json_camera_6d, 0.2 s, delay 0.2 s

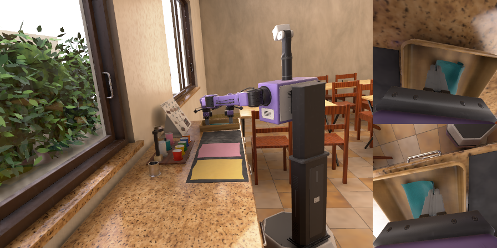R 362 0 2086, 11 94 32, -16 33 -93, 2. L 176 11 2123, 12 94 33, 15 -34 93, 2. Base. Camera 543, -10 -97 -23
{"right": {"position": [0.362, 0.000, 2.086], "rotation": [0.981, -0.056, -0.185, -0.156, 0.334, -0.929], "gripper": 0.002}, "left": {"position": [0.176, 0.011, 2.123], "rotation": [-0.981, 0.063, 0.181, 0.149, -0.341, 0.928], "gripper": 0.002}, "base": [0.000, 0.000, 0.000]}

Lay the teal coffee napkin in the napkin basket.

{"right": {"position": [0.362, 0.007, 2.082], "rotation": [0.981, -0.055, -0.185, -0.159, 0.313, -0.936], "gripper": 0.000}, "left": {"position": [0.175, 0.018, 2.119], "rotation": [-0.981, 0.063, 0.181, 0.152, -0.317, 0.936], "gripper": 0.005}, "base": [0.000, 0.000, 0.000]}
